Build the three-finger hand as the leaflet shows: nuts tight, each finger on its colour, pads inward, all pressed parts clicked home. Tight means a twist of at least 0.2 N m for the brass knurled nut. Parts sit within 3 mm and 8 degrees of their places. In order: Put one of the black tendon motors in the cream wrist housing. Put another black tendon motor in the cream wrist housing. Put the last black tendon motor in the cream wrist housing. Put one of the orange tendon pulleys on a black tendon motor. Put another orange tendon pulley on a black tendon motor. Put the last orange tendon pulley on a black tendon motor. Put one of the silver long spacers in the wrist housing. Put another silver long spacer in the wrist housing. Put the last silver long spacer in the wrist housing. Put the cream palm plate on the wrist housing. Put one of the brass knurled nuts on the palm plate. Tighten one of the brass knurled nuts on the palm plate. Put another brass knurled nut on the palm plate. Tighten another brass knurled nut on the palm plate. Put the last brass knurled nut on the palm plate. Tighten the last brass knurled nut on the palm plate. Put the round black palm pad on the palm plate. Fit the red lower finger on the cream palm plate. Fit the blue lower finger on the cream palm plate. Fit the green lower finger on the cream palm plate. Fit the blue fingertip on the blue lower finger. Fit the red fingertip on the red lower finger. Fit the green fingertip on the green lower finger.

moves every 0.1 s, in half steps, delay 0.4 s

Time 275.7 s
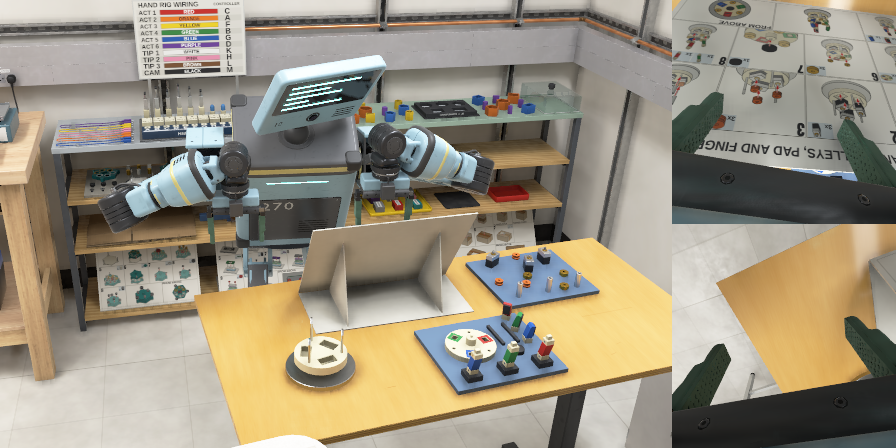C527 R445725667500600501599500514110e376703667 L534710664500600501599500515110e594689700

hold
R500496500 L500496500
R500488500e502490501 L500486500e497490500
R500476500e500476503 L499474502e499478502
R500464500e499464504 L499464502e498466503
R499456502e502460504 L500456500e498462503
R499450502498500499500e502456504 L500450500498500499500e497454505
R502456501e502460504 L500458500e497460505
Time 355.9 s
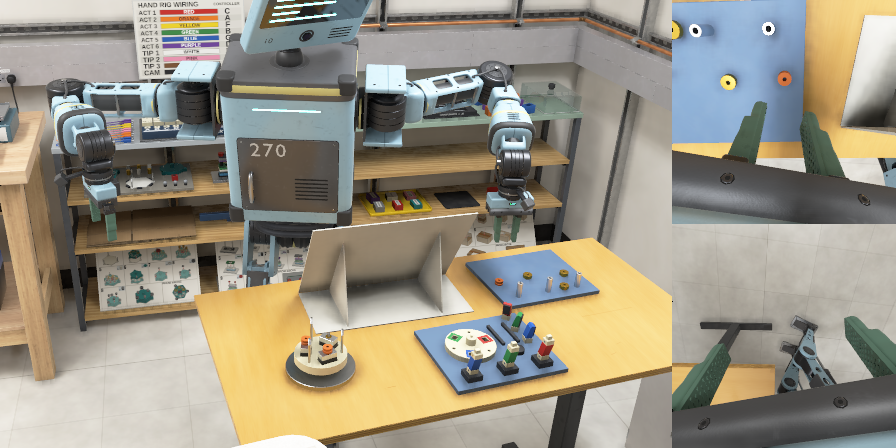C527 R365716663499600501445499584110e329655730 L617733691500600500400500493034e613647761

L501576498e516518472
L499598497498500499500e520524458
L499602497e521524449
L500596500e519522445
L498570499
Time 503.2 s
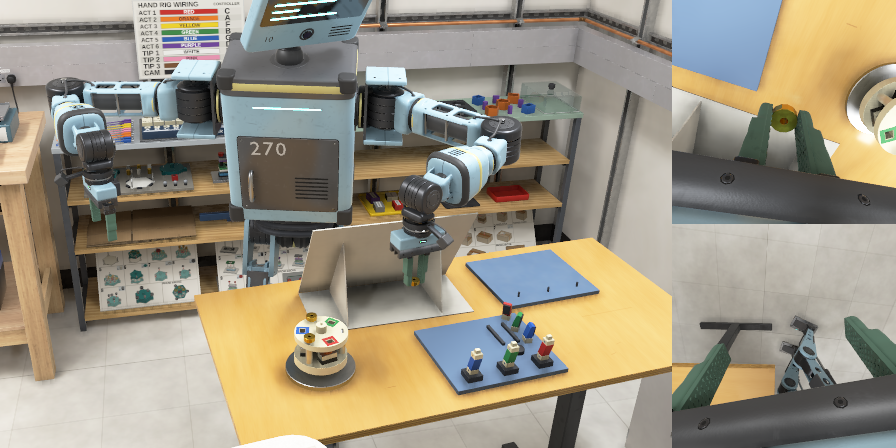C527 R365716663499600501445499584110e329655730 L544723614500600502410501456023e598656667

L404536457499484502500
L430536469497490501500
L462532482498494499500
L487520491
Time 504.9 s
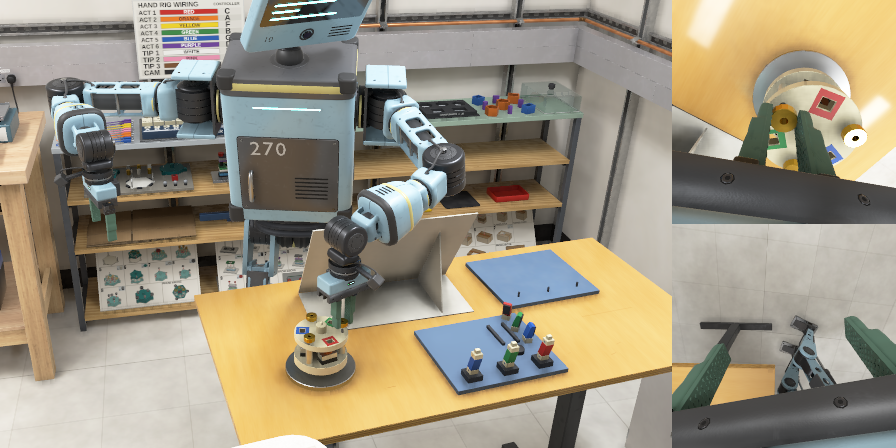C527 R365716663499600501445499584110e329655730 L510739599499600501421500439023e567665648

L500510500
L500510500
L500500500500500500490
hold
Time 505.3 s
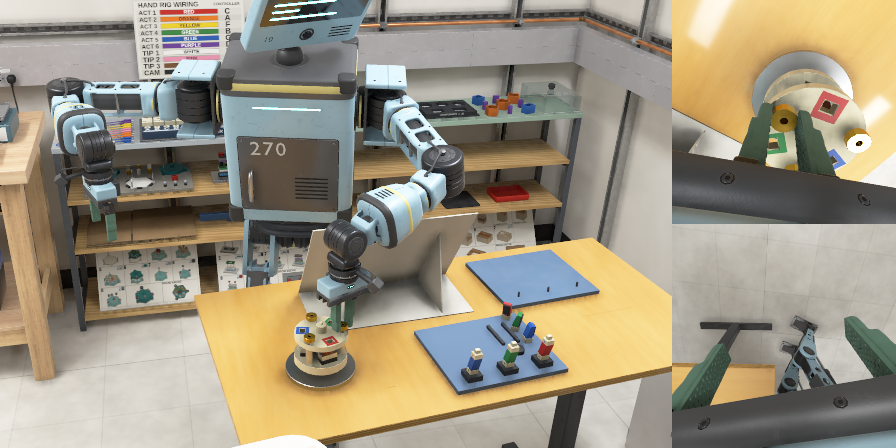C527 R365716663499600501445499584110e329655730 L510741599499600501420500439023e566666648

hold
hold
hold
hold
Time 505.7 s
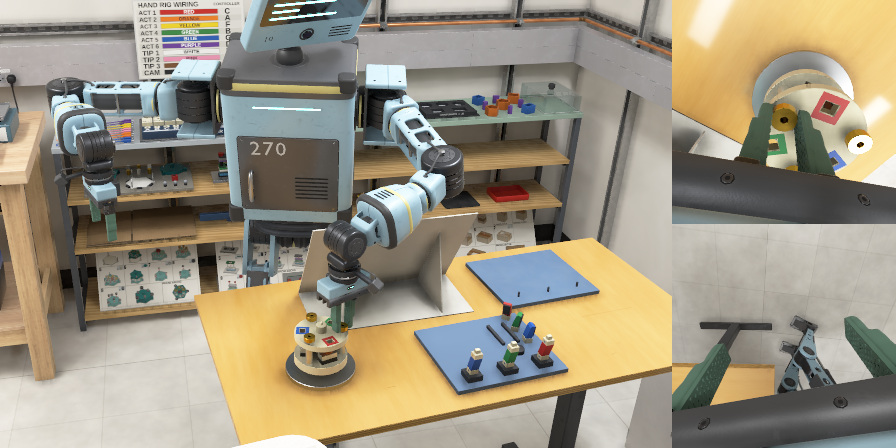C527 R365717663499600501445499584110e329655730 L510741599499600501420500439023e566666648

L500500500500544500500
L500500500500590500500
L501500498501608498500
L501500498501608498500
L501500498500608500500
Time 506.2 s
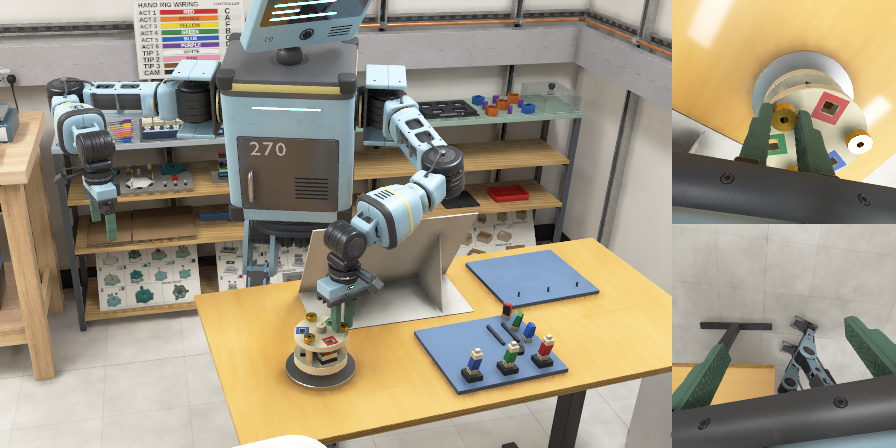C527 R365716663499600501445499584110e329655730 L510741599499600501418500442023e566666648

L501500498500608500500
L501500498501608498500
L498500499501602498500
L498500499500578500500
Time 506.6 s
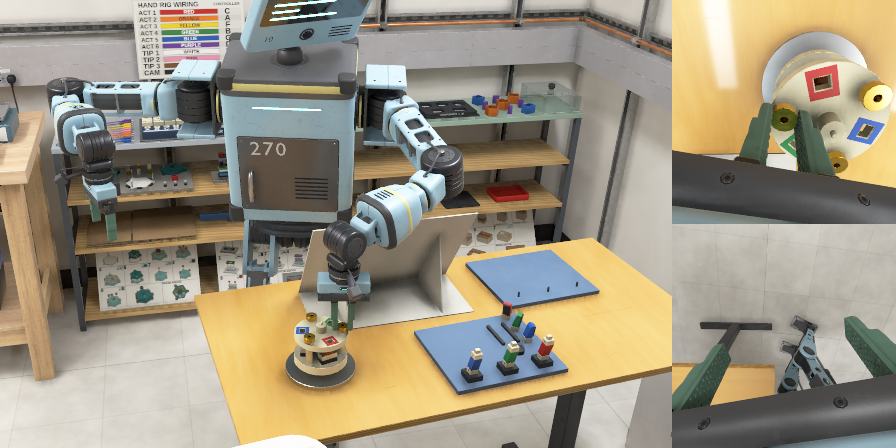C527 R365716663499600501445499584110e329655730 L510741599500600501402500518023e566666648

L498500499500552500500
L498500499500538500500
L498500499500536500500
L498500499500536500500e498492499
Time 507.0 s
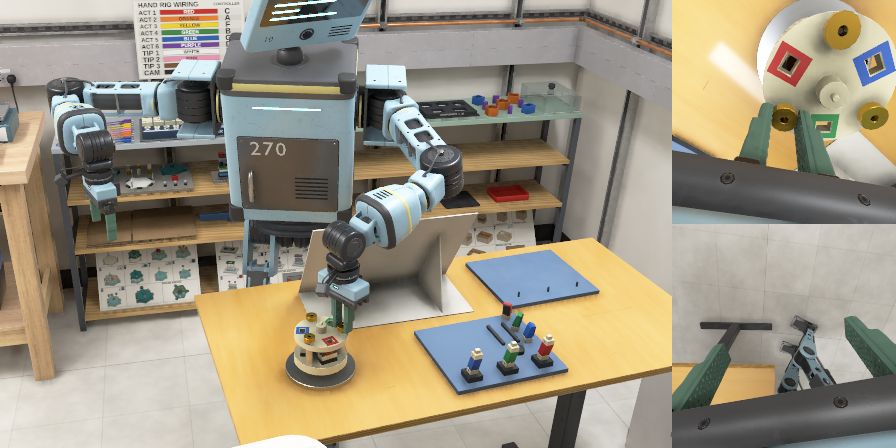C527 R365716663499600501445499584110e329655730 L510741599501600501446500584023e566666647

L498500499500540500500
L498500499500566500500
L498500499500592500500
L498500499500604500500
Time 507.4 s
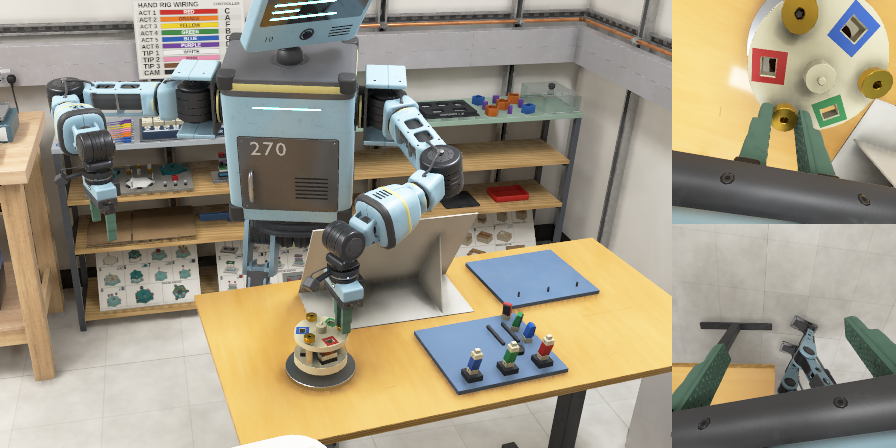C527 R365716663499600501445499584110e329655730 L510741599502600501468500595023e565665647

L498500499500608500500
L498500499500610500500
L498500499500610500500
L498500499500608500500
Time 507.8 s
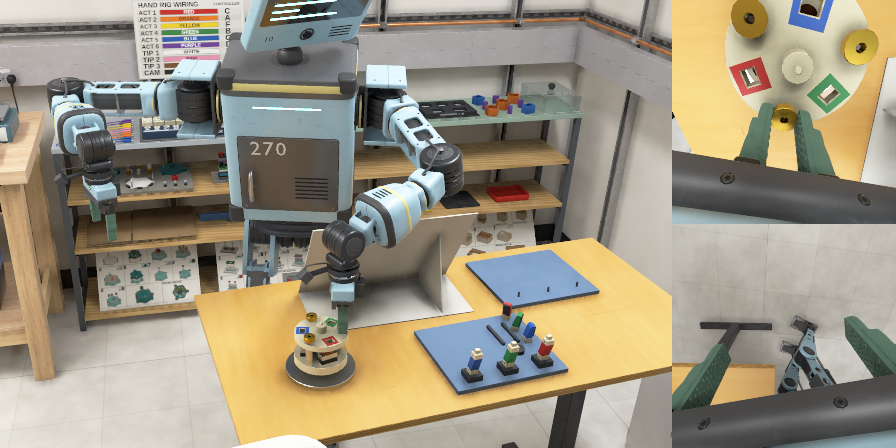C527 R365716663499600501445499584110e329655730 L510741598501600500522500598023e566665647

L498500499498608499500
L498500499498608499500e498492499
L498500499501608498500
L498500499501608498500
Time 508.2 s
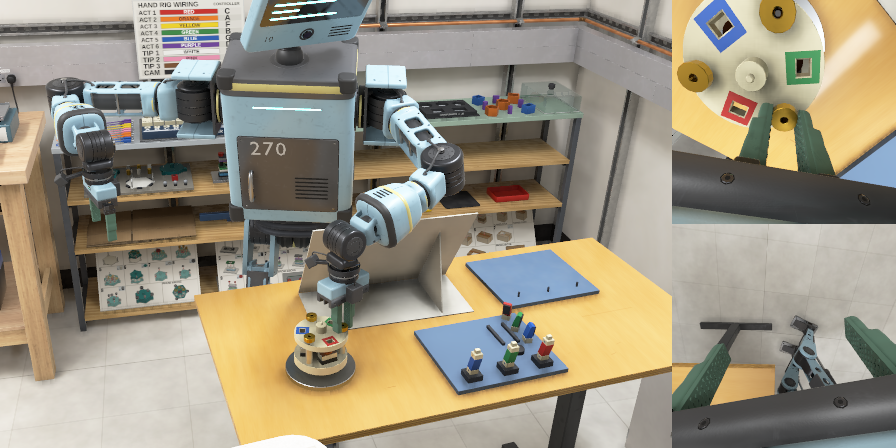C527 R365716663499600501445499584110e329655730 L510741598500600499591500542023e566665648

L500502500498602499515
L500502500498564499509
hold
hold
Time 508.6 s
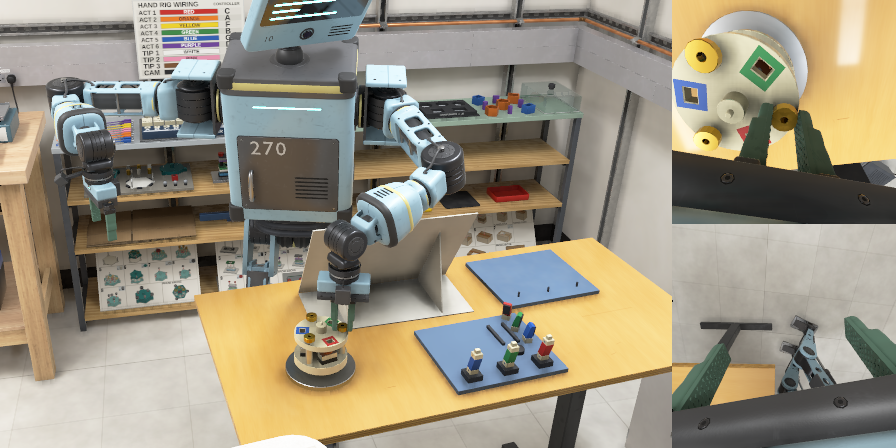C527 R365716663499600501445499584110e329654730 L510741598499600499593501463023e566664648

L500500500500492500500
L500500500500452500500
L500500500500408500500
L500500500500388500500
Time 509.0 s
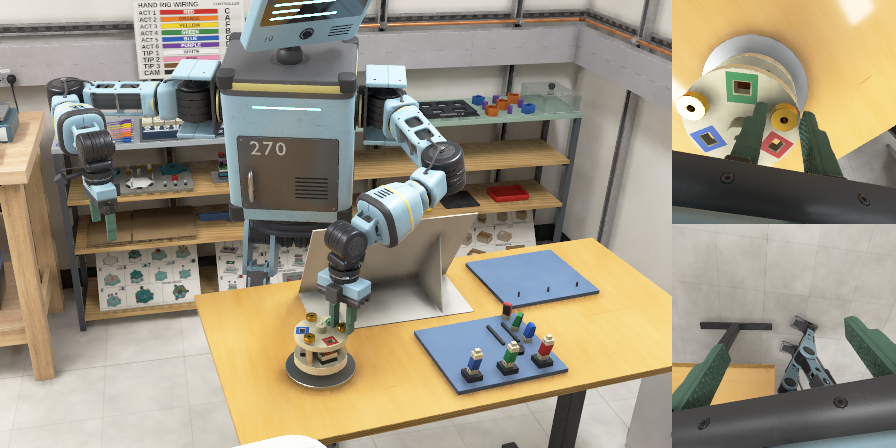C527 R365716663499600501445499584110e329654730 L510742598499600499579500439032e566664648

L500500500499384502500e499496497
L500500500499384502500
L502498501502384501500
L500498500500384500500
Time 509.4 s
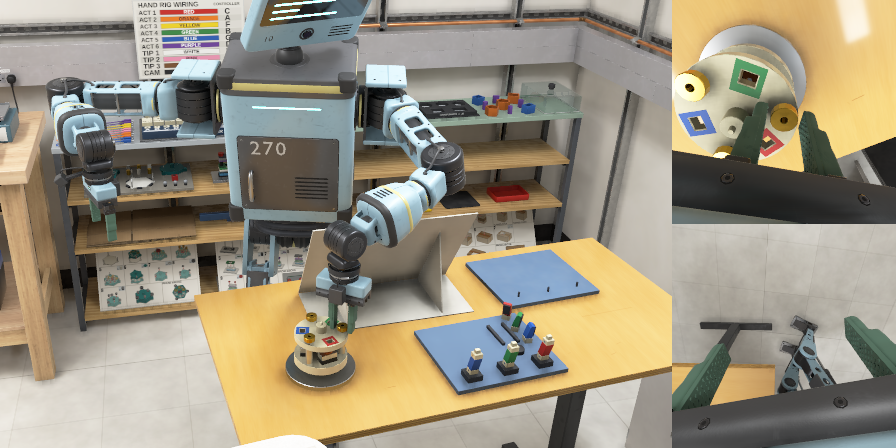C527 R365716663499600501445499584110e329654730 L510742598500600498598500480032e566664648

L500500500500384500500
L500500500499384502500
L502500501499384502500
L502502501500384500500
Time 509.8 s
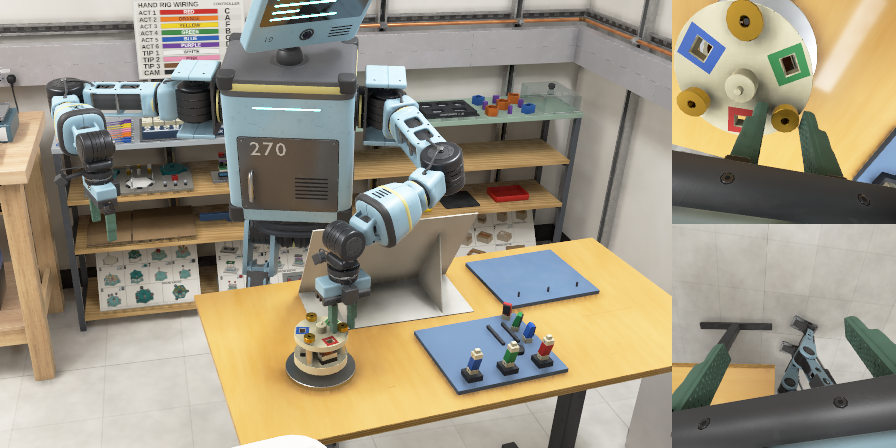C527 R365716663499600501445499584110e329655730 L510741598501600499572500570032e566664647

L502502501500384500500e498498499
L500500500499384502500
L500498500499386502500
L500500500500384500500
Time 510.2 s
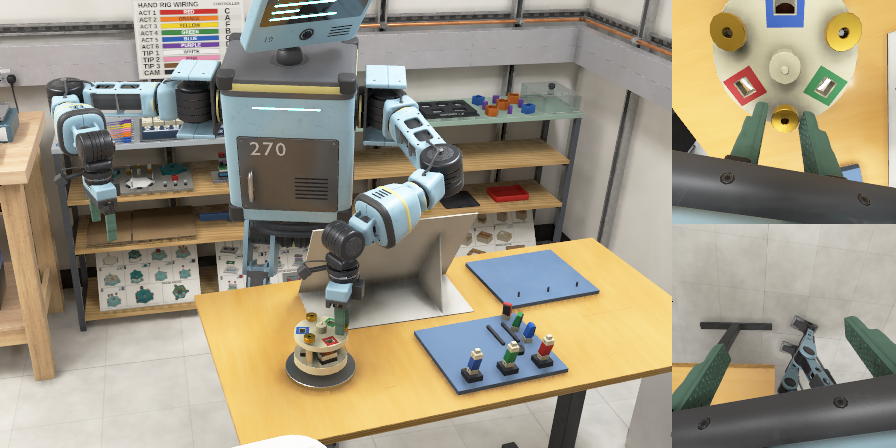C527 R365716663499600501445499584110e329655730 L510741598501600500504500600032e566666647

L500500500500384500500
L497500501500384500500
L500500500500384500500
L500500500500386500500e502498501
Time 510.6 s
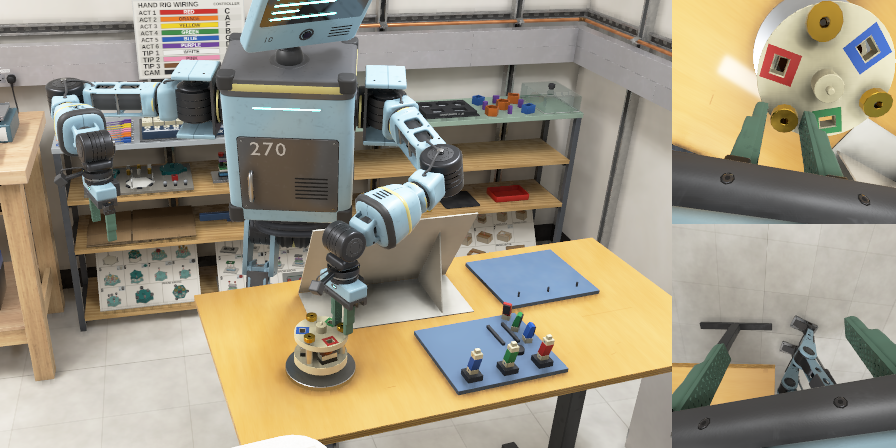C527 R365716663499600501445499584110e329655730 L510741599501600501426500568032e566666647

L500500500499384502500
L498500499499384502500
L500502500500384500500
L500500500500384500500
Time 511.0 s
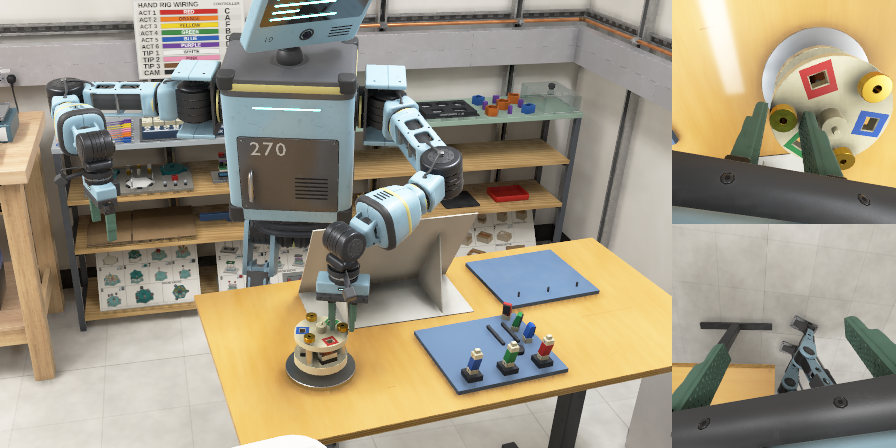C527 R365716663499600501445499584110e329655730 L510742599500600502403500477032e566667648

L500500500500384500500
L500500500500384500500e502498501
L500500500500392500500
L498498499499432502500
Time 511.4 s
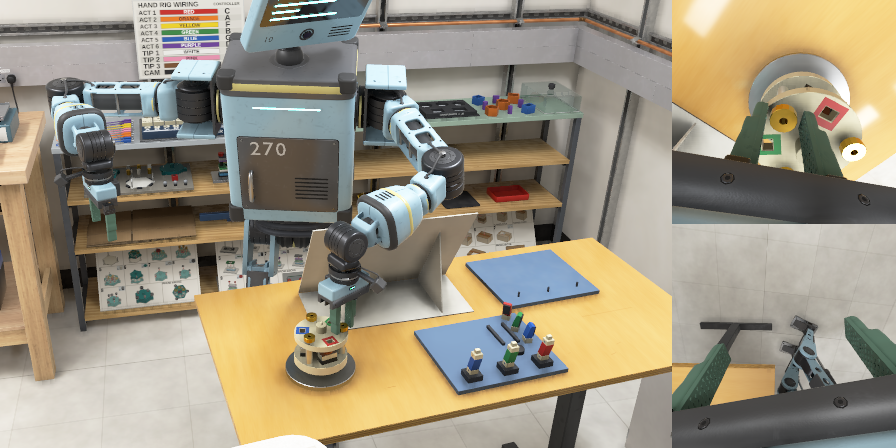C527 R365716663499600501445499584110e329655730 L510741598499600501455500411032e567668648

hold
L500500500500496500500
hold
hold
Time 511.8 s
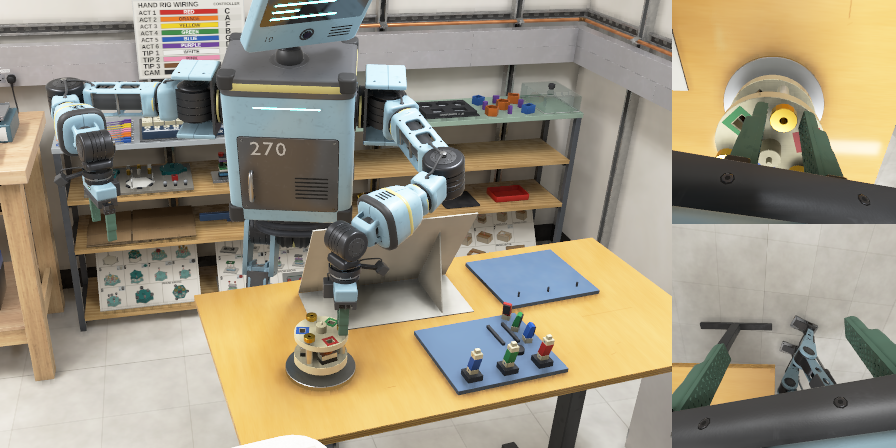C527 R365716663499600501445499584110e329655730 L510741598499600500522500402032e567668648

L500500500500500500483
hold
hold
hold
L500500500500508500500
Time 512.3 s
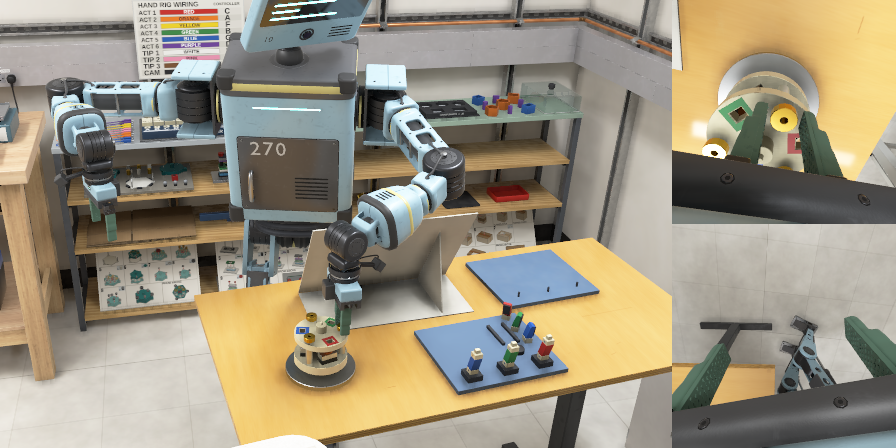C527 R365716663499600501445499584110e329655730 L510741598499600500526500404032e567668648

L500500500500550500500
L500500500500592500500
L500500500500612500500
L500500500501616498500
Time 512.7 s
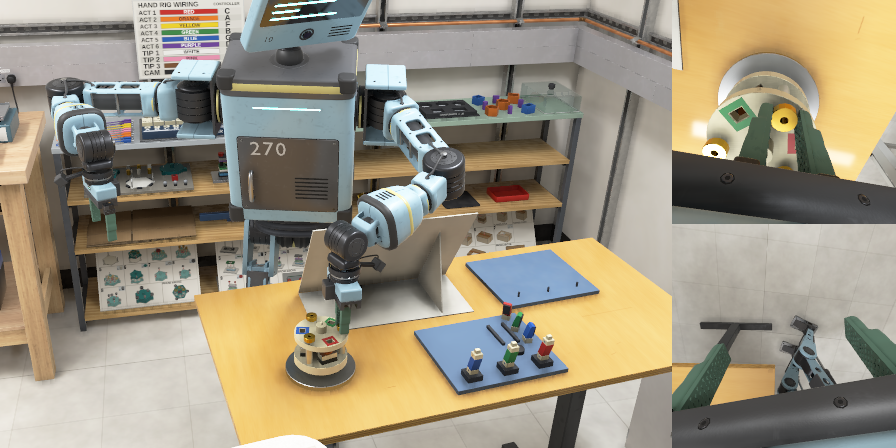C527 R365716663499600501445499584110e329655730 L510741598499600500524500403023e567668648

L500500500501616498500
L500500500500616500500
L501500498500616500500e495490497
L501500498501616498500
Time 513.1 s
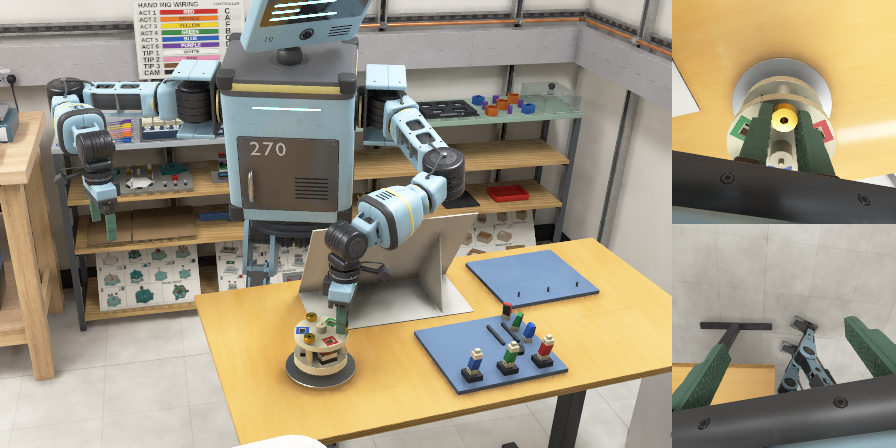C527 R365716663499600501445499584110e329655730 L510742599499600501451500413023e567668648

L501500498498616499500
L501500498498616499500
L501500498501616498500
L499500497500616500500
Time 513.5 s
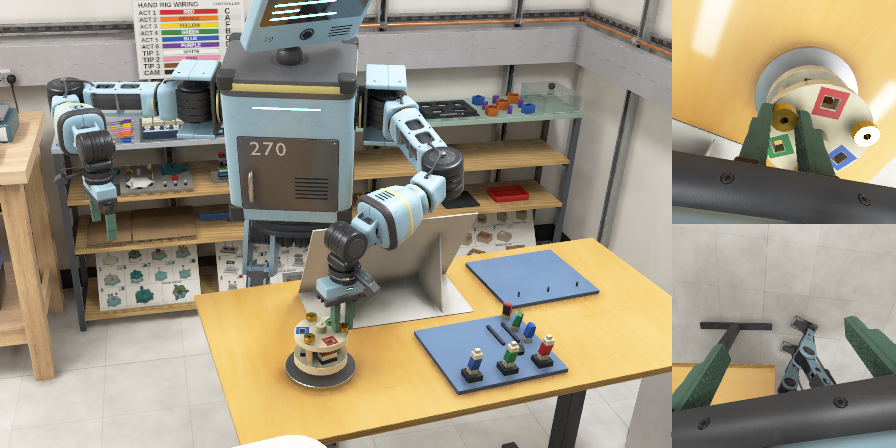C527 R365716663499600501445499584110e329655730 L510742599499600502404500471023e566666648

L499500497498616499500
L499500497498616499500
L498500499500616500500
L498500499500616500500
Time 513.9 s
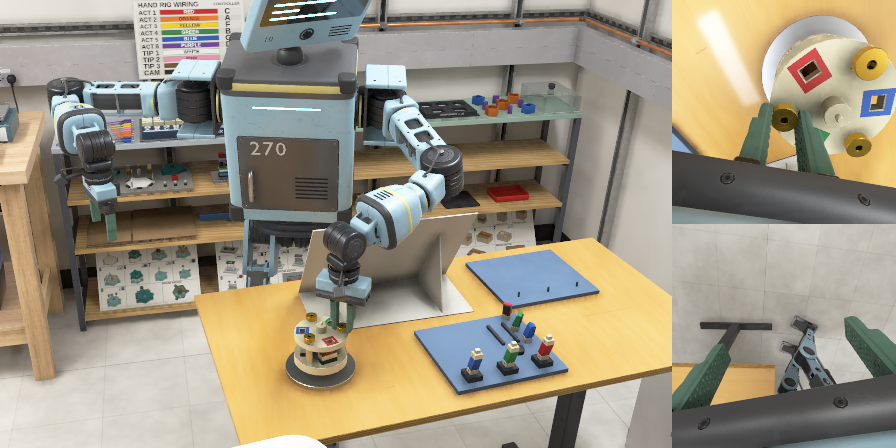C527 R365716663499600501445499584110e329655730 L510742599501600502422500563023e565666647

L498500499498616499500e501492498
L498500499498618499500
L498500499500618500500
L498500499500616500500
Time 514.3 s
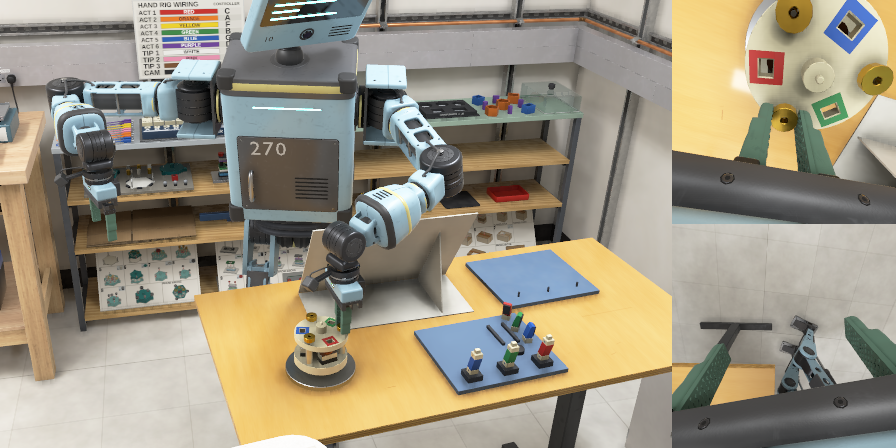C527 R365716663499600501445499584110e329655730 L510742599501600500487500599023e566666647

L498500499500614500500
L498500499500616500500
L498500499498618499500
L498500499498616499500
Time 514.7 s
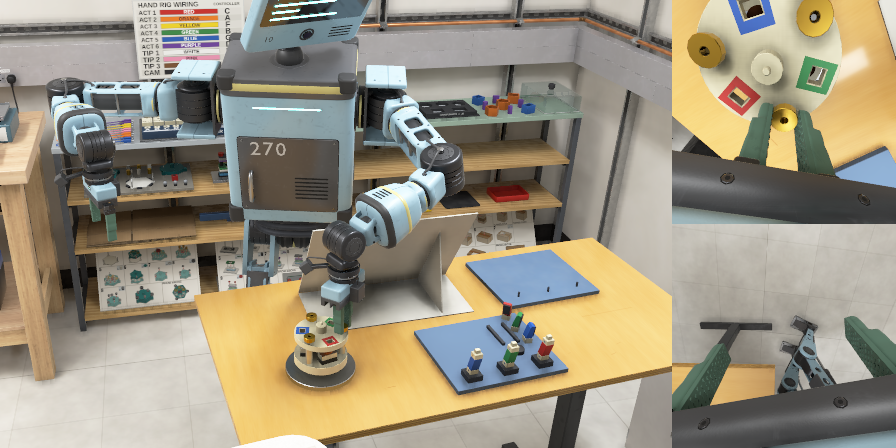C527 R365716663499600501445499584110e329655730 L510742598501600499568500574023e566665647

L498500499501616498500e498492499
L500500500501608498515
L500500500498568499509
hold
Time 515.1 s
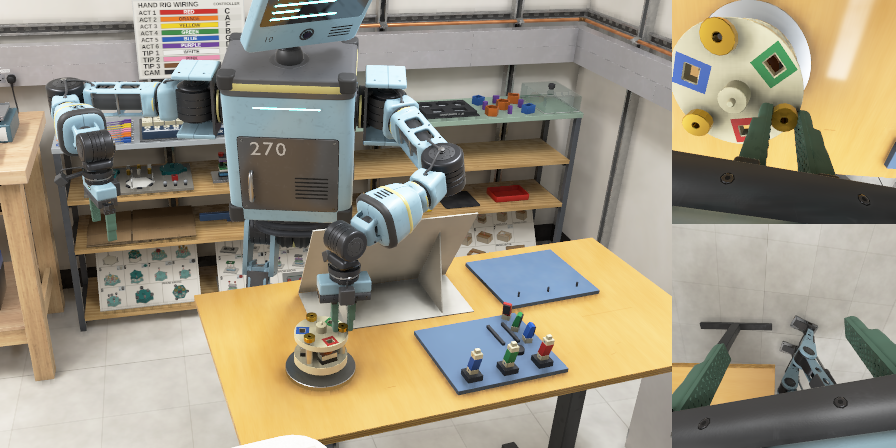C527 R365716663499600501445499584110e329655730 L510742598499600498600500496023e567665648

hold
L500502500501492498500
L500502500500452500500
L500500500500408500500
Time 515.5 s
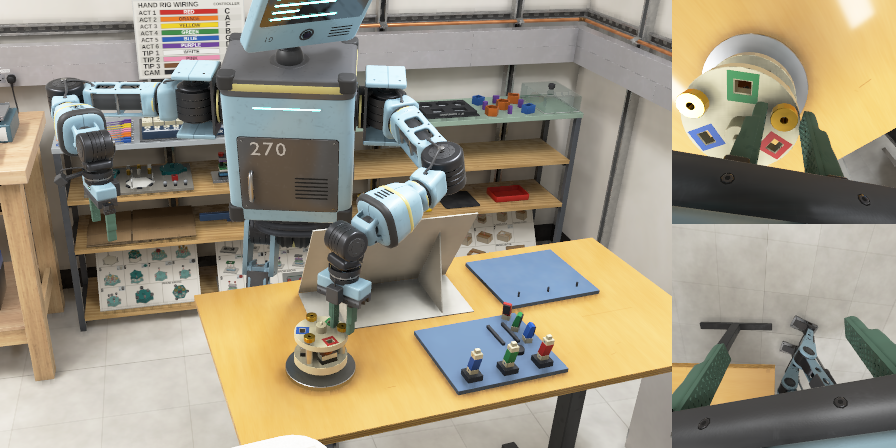C527 R365716663499600501445499584110e329655730 L510742598499600499578500438032e567664647

L500500500500388500500
L500500500499386502500
L502500501499384502500e500498500
L502500501499384502500
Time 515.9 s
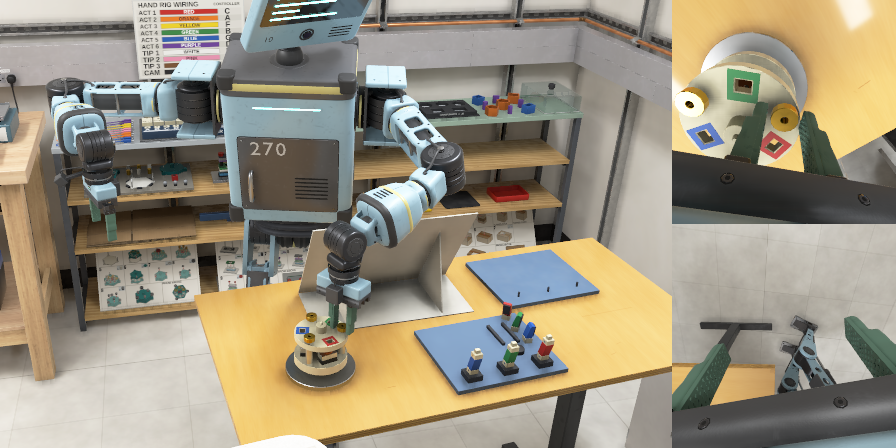C527 R365716663499600501445499584110e329655730 L510742598500600498595500469032e566664647

L500500500499384502500
L500500500502384501500
L500500500502384501500
L500500500499384502500
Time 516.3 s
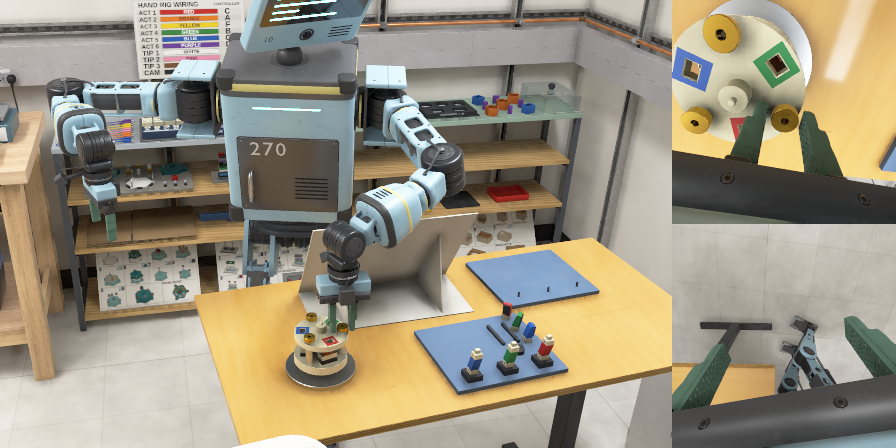C527 R365716663499600501445499584110e329655730 L510742598501600498591500542032e566664647

L502500501500384500500e498498499
L502500501500384500500
L500500500500384500500
L500502500500384500500
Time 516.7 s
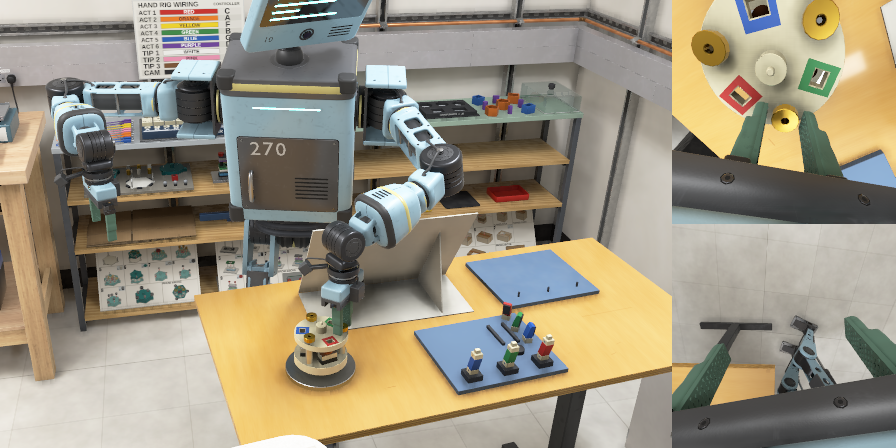C527 R365716663499600501445499584110e329655730 L510742598501600500516500599032e566666647

L500500500499384502500
L499500502499384502500
L500498500500384500500e500498500
L500500500500386500500
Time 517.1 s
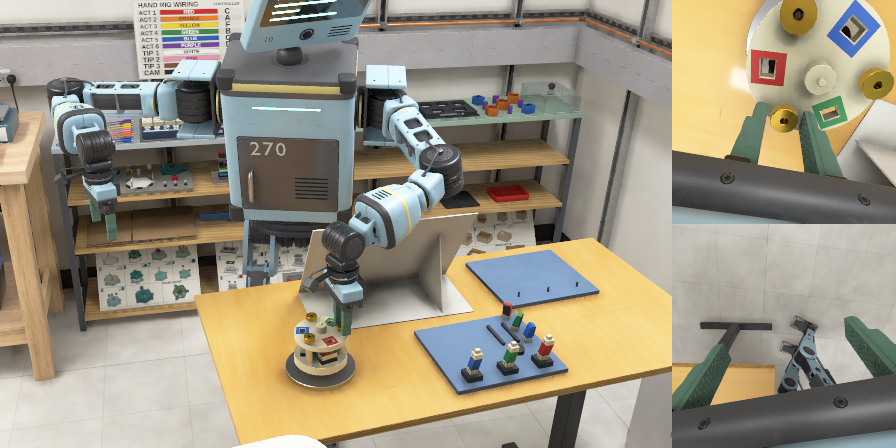C527 R365716663499600501445499584110e329655730 L510742598501600501435500576032e565666647

L498500499500384500500
L500502500500384500500
L500500500500384500500
L500500500500386500500
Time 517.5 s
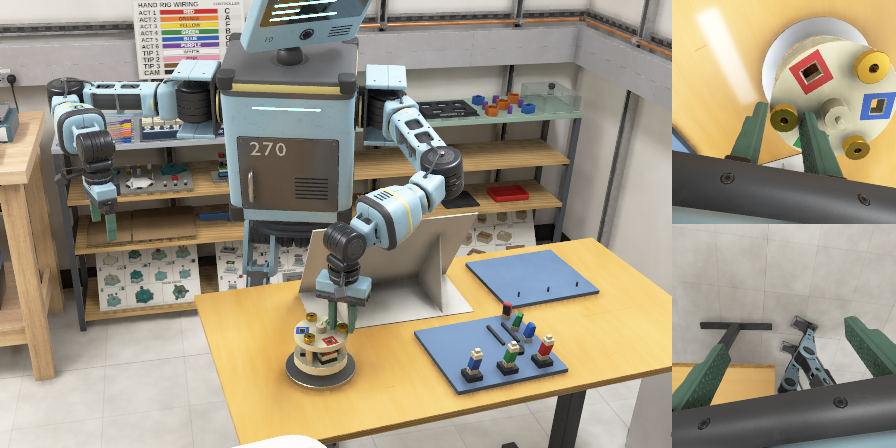C527 R365716663499600501445499584110e329655730 L510742598500600502401500510032e566666648

L498500499500386500500e502498501
L500500500500384500500
L500498500499384502500
L500500500499392502500
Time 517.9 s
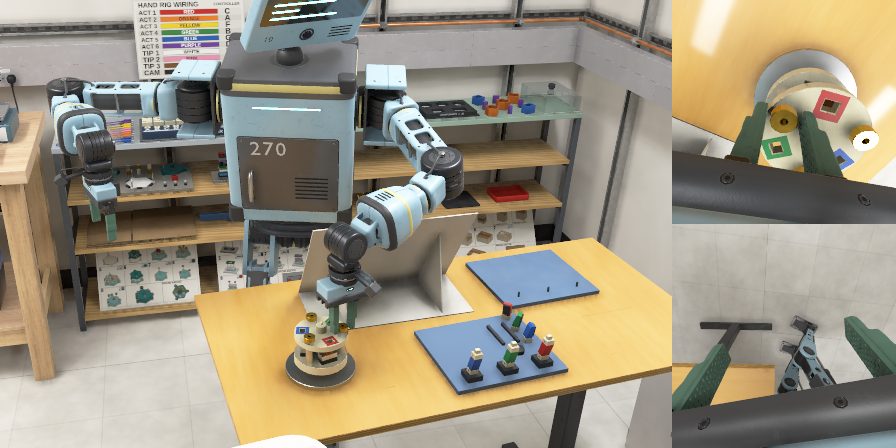C527 R365716663499600501445499584110e329655730 L510742598499600501428500431032e566668648

L500500500500432500500
hold
L498500499500496500500
hold
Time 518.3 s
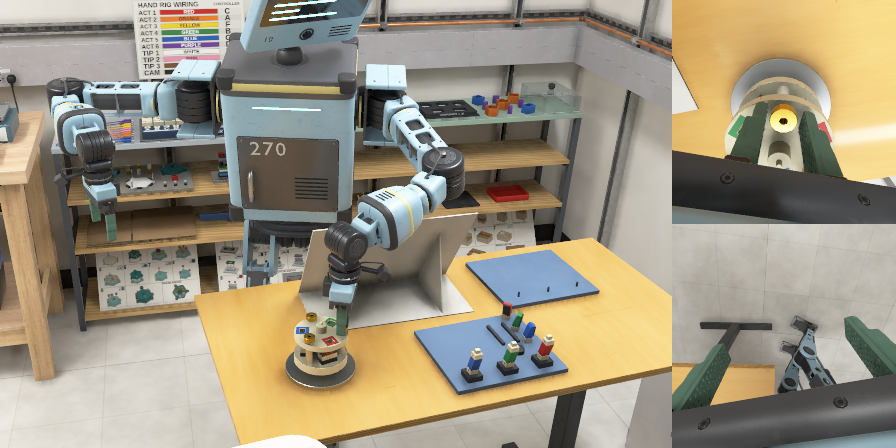C527 R365716663499600501445499584110e329655730 L510742598498600500505500400032e567668648

L500500500
L500500500500500500483
hold
L500500500
